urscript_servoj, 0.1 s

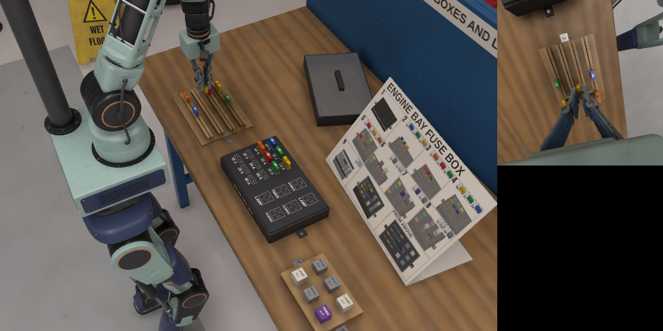R joints 0 25 39 131 -30 32 -28, 324 209 121, 1 1 -100, -100 -2 -1, 8. Torso joints 430. Base. Camera -72 -873 1156, 28 56 -78, 89 -45 -1
servoj([-0.0084, 0.4433, 0.6856, 2.2784, -0.5294, 0.5617, -0.4850])
rq_move(241)
set_torso([0.430])
set_base([0.000, 0.000, 0.0000])

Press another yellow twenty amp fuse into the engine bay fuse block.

servoj([0.1640, 0.3843, 0.7194, 2.3416, -0.4832, 0.5526, -0.6484])
rq_move(255)
